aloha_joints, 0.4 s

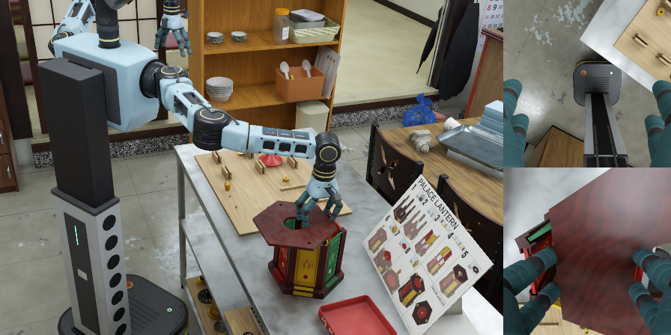R joints 95 124 -97 67 -91 86 -22, 87 -751 240, 0 0 -100, -82 57 0, 64, tips 19 -33 130, 19 48 132, -19 48 131, -19 -33 131. L joints 118 32 -95 96 -65 97 -25, 441 92 442, 0 0 -100, 0 -100 0, 112, tips 19 66 131, 19 -66 131, -19 -66 131, -19 66 131. Torso joints 810. Base. Camera -1047 -1258 1126, 72 47 -52, 57 -82 5
[2.062, 0.552, -1.660, 1.680, -1.136, 1.694, -0.434, 1.00, 0.019, 0.066, 0.131, 0.019, -0.066, 0.131, -0.019, -0.066, 0.131, -0.019, 0.066, 0.131, 1.658, 2.158, -1.699, 1.166, -1.593, 1.495, -0.383, 0.58, 0.019, -0.033, 0.130, 0.019, 0.048, 0.132, -0.019, 0.048, 0.131, -0.019, -0.033, 0.131, 0.810, 0.000, 0.000, 0.000]

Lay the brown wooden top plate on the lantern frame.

[2.064, 0.554, -1.659, 1.683, -1.134, 1.695, -0.433, 1.00, 0.019, 0.066, 0.131, 0.019, -0.066, 0.131, -0.019, -0.066, 0.131, -0.019, 0.066, 0.131, 1.702, 1.928, -1.778, 1.001, -1.566, 1.469, -0.317, 0.45, 0.019, -0.017, 0.127, 0.019, 0.018, 0.129, -0.019, 0.015, 0.127, -0.019, -0.003, 0.122, 0.810, 0.000, 0.000, 0.000]
